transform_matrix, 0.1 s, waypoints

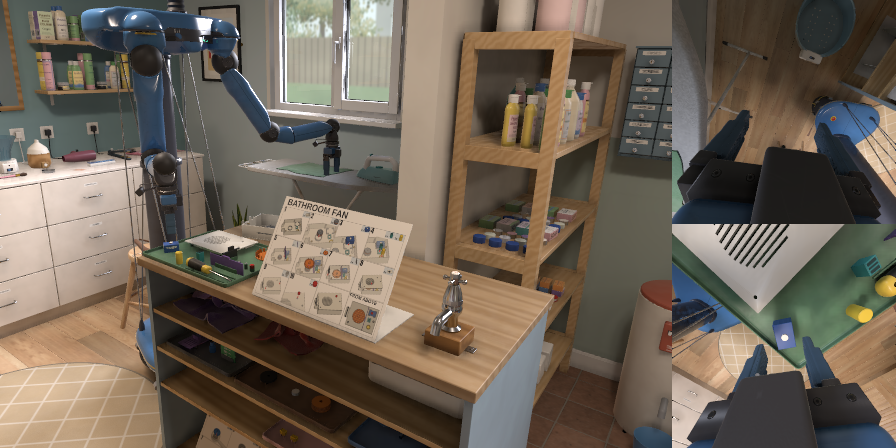R 313 -386 89, 1 1 -100, 75 -66 0, 52. L 391 624 121, 0 0 -100, 0 -100 0, 94. Base. Camera 1593 -1594 639, -45 84 -30, 88 47 2
right matrix: 0.662 0.750 0.006 0.313 0.749 -0.662 0.011 -0.386 0.012 -0.003 -1.000 0.089; gripper: 0.052
left matrix: 1.000 0.001 0.000 0.391 0.001 -1.000 0.000 0.624 0.000 0.000 -1.000 0.121; gripper: 0.094
base: 0.000 0.000 0.000

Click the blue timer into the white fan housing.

right matrix: 0.662 0.749 0.002 0.312 0.749 -0.662 0.004 -0.388 0.005 -0.001 -1.000 0.081
